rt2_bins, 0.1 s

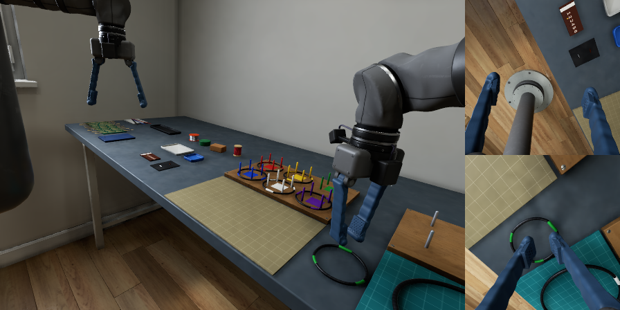R 478 -303 53, 0 0 -100, 76 -65 0, 22. L 480 338 210, 1 0 -100, 64 -77 0, 124. Camera 58 -290 301, 83 47 -31, 51 -86 8

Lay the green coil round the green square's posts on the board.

0 131 128 129 128 128 142 209 128 128 128 128 128 128 0
